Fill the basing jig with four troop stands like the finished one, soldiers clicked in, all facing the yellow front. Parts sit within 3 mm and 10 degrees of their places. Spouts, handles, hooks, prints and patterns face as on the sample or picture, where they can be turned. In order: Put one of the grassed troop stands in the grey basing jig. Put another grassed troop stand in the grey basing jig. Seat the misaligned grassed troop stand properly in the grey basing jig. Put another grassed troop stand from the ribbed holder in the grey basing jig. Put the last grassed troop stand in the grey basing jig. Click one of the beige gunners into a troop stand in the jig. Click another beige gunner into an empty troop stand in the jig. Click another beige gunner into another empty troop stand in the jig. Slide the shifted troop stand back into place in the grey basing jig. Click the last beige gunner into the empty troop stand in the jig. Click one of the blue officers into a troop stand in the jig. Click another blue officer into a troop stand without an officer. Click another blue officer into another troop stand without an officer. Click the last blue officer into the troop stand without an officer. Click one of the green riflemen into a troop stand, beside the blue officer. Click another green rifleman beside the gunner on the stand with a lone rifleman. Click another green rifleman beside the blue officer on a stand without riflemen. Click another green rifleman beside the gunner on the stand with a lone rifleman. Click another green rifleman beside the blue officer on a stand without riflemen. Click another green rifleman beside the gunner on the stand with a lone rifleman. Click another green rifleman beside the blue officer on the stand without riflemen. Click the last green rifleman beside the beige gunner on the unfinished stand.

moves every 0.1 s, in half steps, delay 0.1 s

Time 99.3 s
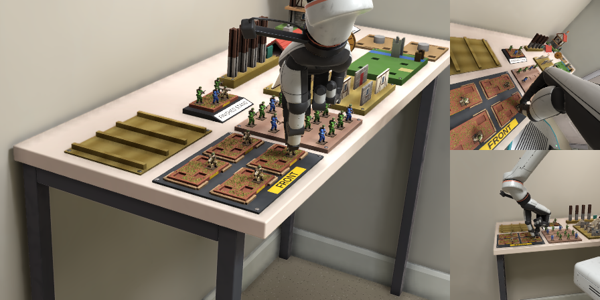C524 R531614533499600500496500600000t521556676i523577678m509562598r486558588l470557579e615487526

R504504502t500502499i500498499m500500499r500500499
R504498502t500501500i500500501m500500501r500500501l500500501
R503488503t500499500i500501500
R502474505501498498500t500498500i500501499r500500501
R498466519500494500500t500496500i500503499m500500501r500500501
R492466541502488501500t500493500i499509499m500500504r500500503l500499502
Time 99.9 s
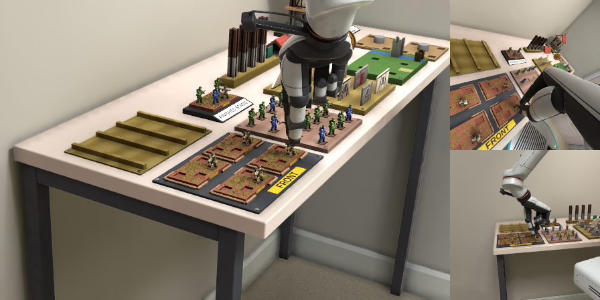C524 R531610534500600500494500600000t521554676i523577678m509562599r486557589l469557580e618485528

R489478567504480502500m500500503l501499503
R482490591504474502500m500500503r500500503l501499503
R483498595504472500500m500500503r500500503
R487504582505476503500l500500502
R492506556505484503500
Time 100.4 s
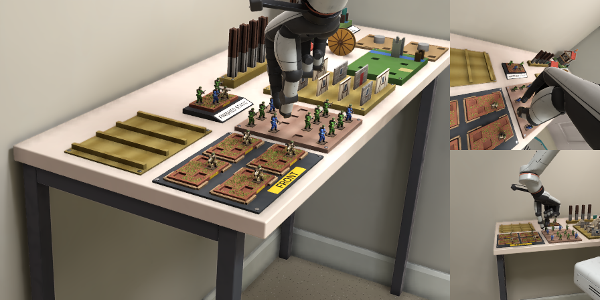C524 R526607556499600503472497596004t521548676i522585678m509562605r486557593l470556584e622482536

R496504527504492502500l500500501
R498502510
hold
hold
hold
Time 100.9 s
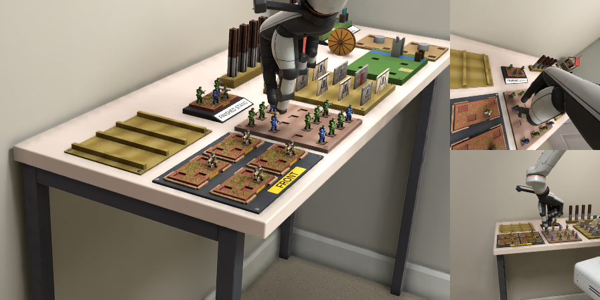C524 R526608560499600505469495595004t521548676i522585678m509562605r486557594l470556585e622482537

R502506501
R502514501
R502524501
R502528501
R502522501
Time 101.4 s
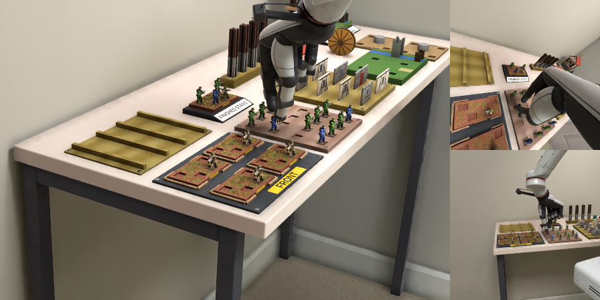C524 R526613560499600505469495595004t521548676i522585678m509562605r486557594l470556585e619484536

R504516502t500502500i500497500
R502510501t500504500i500495500
R502504501t500504500
Rt500504500i501495500
Rt500500499i500498500
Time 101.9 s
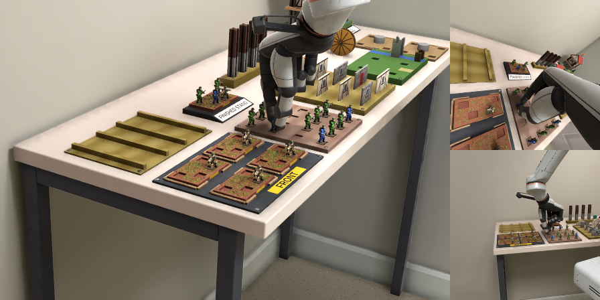C524 R526616560499600505469495595000t521552677i523581679m509562605r486557594l470556585e618484536

Rt500502499i501496498m500500498r500500498l501500498
Rt500503499m500500496r500500496l501500496
R501496503t501505500i501496499m500500495r500500496
R501482503m500500495r500500496l500501497
R500464500m500500496r499501497l500501497
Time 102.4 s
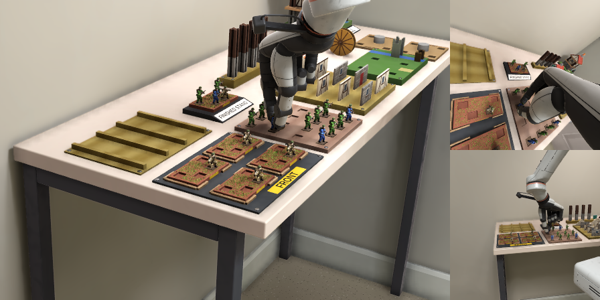C524 R526615560499600505469495595000t521552677i523580678m509562600r486557589l470556580e619484536

R497448492t500504499r499501497
R491442481
R475460458500502500500
R460482433
R452498418500502500500
